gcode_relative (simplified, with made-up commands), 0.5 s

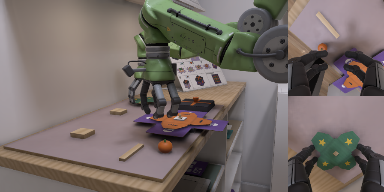R 620 -327 890, 0 0 -100, 71 70 0, 107, tips 18 -62 147, 18 61 147, -18 60 147, -18 -60 147. L 368 115 945, 0 0 -100, 73 -69 0, 38, tips 19 27 130, 18 -27 131, -18 -27 131, -18 27 130. Base. Camera 106 732 1124, 43 -88 -18, -90 -44 -2

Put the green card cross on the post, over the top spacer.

T1 G91 G1 X0.2 Y-0.3 Z18.6 A0.0 B0.0 C0.0 S105.5
T2 G91 G1 X0.0 Y0.0 Z0.0 A0.0 B0.0 C0.0 S37.6
